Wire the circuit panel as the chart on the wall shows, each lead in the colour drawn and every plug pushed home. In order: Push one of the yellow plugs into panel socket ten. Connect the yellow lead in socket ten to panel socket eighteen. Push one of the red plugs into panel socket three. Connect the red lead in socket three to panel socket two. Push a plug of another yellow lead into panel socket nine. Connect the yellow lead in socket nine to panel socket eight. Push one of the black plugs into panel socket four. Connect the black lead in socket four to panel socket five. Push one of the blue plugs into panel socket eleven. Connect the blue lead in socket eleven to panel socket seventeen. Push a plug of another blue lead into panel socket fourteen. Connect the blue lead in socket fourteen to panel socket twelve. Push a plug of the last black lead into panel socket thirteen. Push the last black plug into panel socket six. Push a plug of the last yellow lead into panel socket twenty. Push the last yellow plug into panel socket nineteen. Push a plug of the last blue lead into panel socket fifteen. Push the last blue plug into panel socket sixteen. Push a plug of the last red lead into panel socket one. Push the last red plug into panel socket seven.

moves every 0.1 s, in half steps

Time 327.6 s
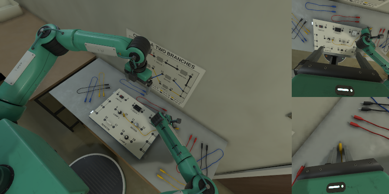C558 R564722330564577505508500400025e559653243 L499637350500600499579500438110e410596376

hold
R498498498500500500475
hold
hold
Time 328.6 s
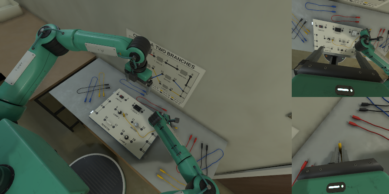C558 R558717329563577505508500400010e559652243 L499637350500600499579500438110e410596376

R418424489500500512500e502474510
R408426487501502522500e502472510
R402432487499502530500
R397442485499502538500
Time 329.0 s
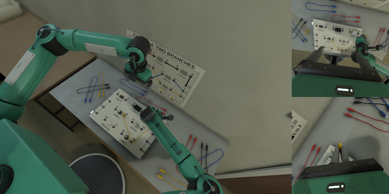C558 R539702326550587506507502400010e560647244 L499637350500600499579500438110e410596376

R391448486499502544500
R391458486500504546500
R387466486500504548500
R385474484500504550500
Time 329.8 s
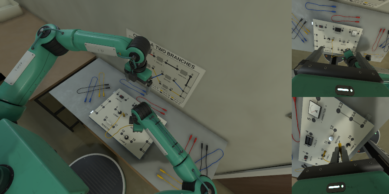C558 R494692320482598504500504400010e558654245 L499637350500600499579500438110e410596376

R400510487496502558500e489554484
R408524487496502558500
R420534489496504556500
R444546492497504540500
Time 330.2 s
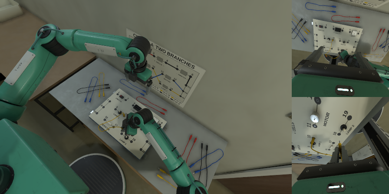C558 R476698318446584502497501400010e555667240 L499637350500600499579500438110e410596376

R468550495499502522500
R484532499
R494512500
hold
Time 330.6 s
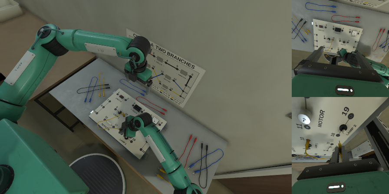C558 R474703318441581502497500400010e553673237 L499637350500600499579500438110e410596376

hold
hold
hold
R504510502500500502500
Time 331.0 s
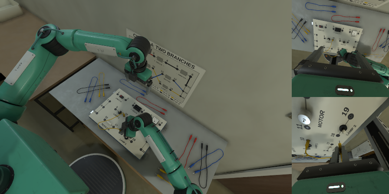C558 R474703318441581502497500400010e553673237 L499637350500600499579500438110e410596376

R508522504498500502500
R506524502498500502500
R500518500
R494514500
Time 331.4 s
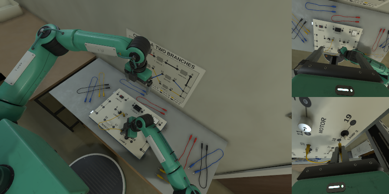C558 R475708318440580502497499400010e552675236 L499637350500600499579500438110e410596376

R490508500
R490504500
R490504500
R494506500
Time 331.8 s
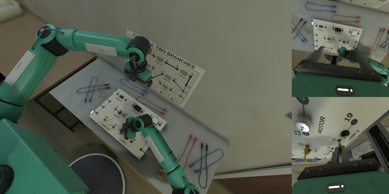C558 R474709318440580502497500400010e552676237 L499637350500600499579500438110e410596376

R498508498
R500506498
hold
hold
R498508498500500504500
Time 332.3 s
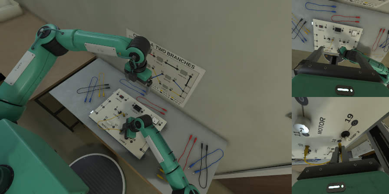C558 R474710318439580502497500400010e552676236 L499637350500600499579500438110e410596376

R498516498500500506500
R498520498500500504500
R496520498
R496524498
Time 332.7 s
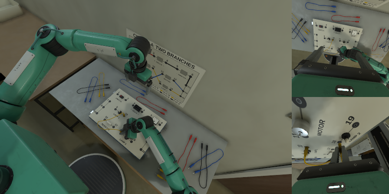C558 R474711318436577503497501400010e551678235 L498637350500600500579500438110e410596376

R496526498498500496500
R496524498
R496520498
R498512498
R500506498500500498500
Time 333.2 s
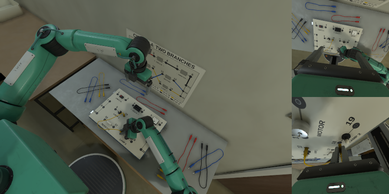C558 R474712318436577502497500400010e551678235 L499637350500600499579500438110e410596376

R500504498
hold
hold
hold
R498504498500500504500
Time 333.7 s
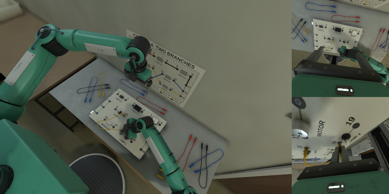C558 R474712318436577502497501400010e551678235 L499637350500600499579500438110e410596376

R498508498500500510500
R496512498
R494518498
R492522498
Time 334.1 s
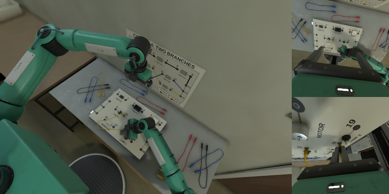C558 R474712318432573503497501400010e550679233 L499637350500600500579500438110e410596376

R492526498500500496500
hold
hold
R494510498498500500500
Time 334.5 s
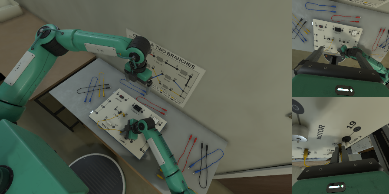C558 R474713318432574503497502400010e550680233 L499637350500600500579500438110e410596376

R496500498498500502500
R498498498
hold
hold
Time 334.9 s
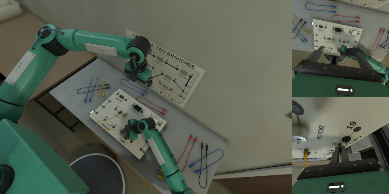C558 R474713318432573503497501400010e550680232 L499637350500600499579500438110e410596376

hold
R498498498500500500512
hold
hold
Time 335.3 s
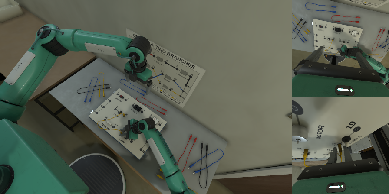C558 R474713318432573503497501400022e550680232 L499637350500600499579500438110e410596376

hold
hold
hold
R518478499 L472502511500500500480
R536454499502500498500e518468493 L445504524
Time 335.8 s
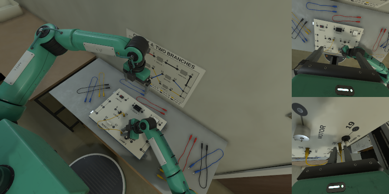C558 R477711318432573503497501400022e551679232 L496638351500600500579500438100e408596377

R546430498508498494500e526456487 L413510537
R544418499518496487500e527452483 L393516546
R532428499531492477500 L386522550
R520446501543488469523 L388522548
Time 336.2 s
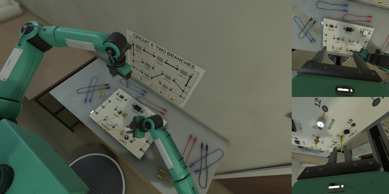C558 R485696318441580514502518402022e556670228 L474641361500600500579500438090e388600386

R524462501547486462500 L388524548
R534472501545486458500 L390526548e389524518
R550480500543486457500 L390528548
R564486500541484457500 L390528550
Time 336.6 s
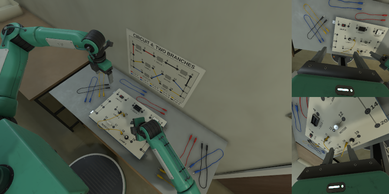C558 R494691318464586536522545413045e559663221 L451647372500600500579500438090e363605390

R578492497535484455500 L390528548
R590498499530486453500 L392528548
R600504499528488453500 L390528548e391532482
R606508496527488455500 L392528548e393528474
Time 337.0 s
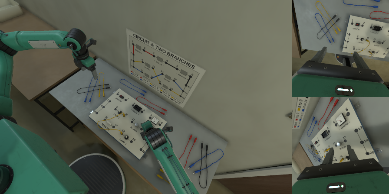C558 R514691318488584553547551428045e560659208 L428654383500600500579499438090e339613388

R612510494523488455500 L392528548e397530467
R616512496519490455500 L392530548e403536463
R618514498517492457500 L392530548e405532457
R620520496515492457500 L393530546
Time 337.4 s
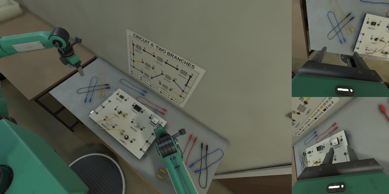C558 R538694318510577563567542439045e559655195 L406660393500600500579499438090e317620380

R620520494513494456500 L411524537
R616522494511494456500 L435518528
R614526496510494454500 L464510515
R612530496508496454500 L488502504
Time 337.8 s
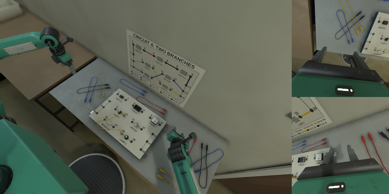C558 R563699317530565570581522445045e558653187 L394664399500600500579500438090e306624373

R610536496508498454500
R602540497507498456500
R582542497503498468500
R560538498501500482500
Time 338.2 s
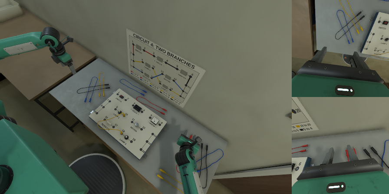C558 R583708317545553572585501447045e556657186 L394664399500600500579500438090e305624373

R530522499
hold
R500498498
hold
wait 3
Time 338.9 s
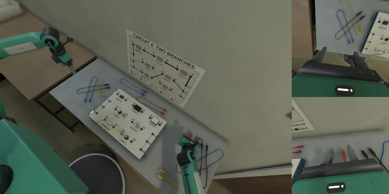C558 R586710317546552572584500446045e556658186 L394664399500600500579500438090e306624373

R500498498 L498496498
hold
hold
hold
R500514496498500500480
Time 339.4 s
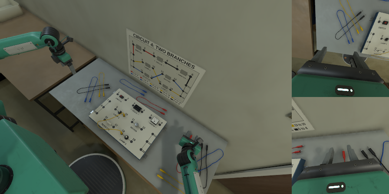C558 R586710317546552572584500446045e556658186 L394663399500600500579500438090e305624373

R502530492494500502500
R504542490492500506500
R504544492490502506500
R502538494
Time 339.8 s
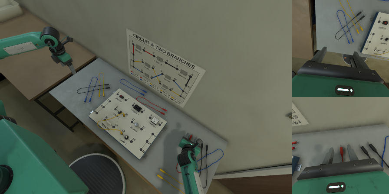C558 R587718315545557569584500446045e556660188 L394663399500600500579500438090e305624373

R500528496496500502500
R498520496
R498514498500500500500
hold
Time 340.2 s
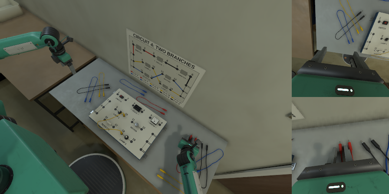C558 R587722315544558568584500446025e556661189 L394663399500600500579500438090e305624373

R500506498
hold
R500506498500500500475
hold
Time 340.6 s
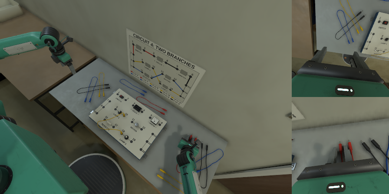C558 R586722315544558569584500446013e556662189 L394663399500600500579500438090e306624373

hold
hold
hold
hold
R492474502
